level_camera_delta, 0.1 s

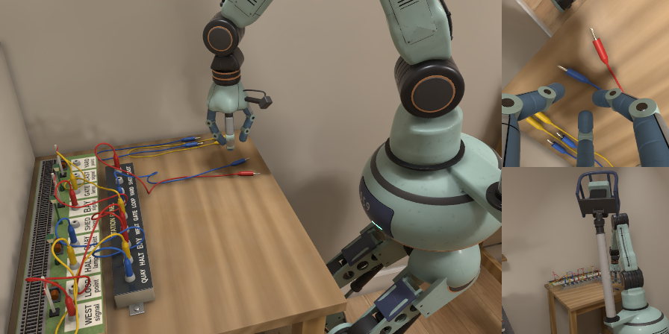R -46 543 928, 2 100 1, -82 3 -57, 30, tips 0 -34 147, 15 9 146, -15 9 147. Base. Camera 612, 0 55 83, 100 0 0

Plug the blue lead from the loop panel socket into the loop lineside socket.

R514505503501498498499t500500500i500500500m500500500 B500500500
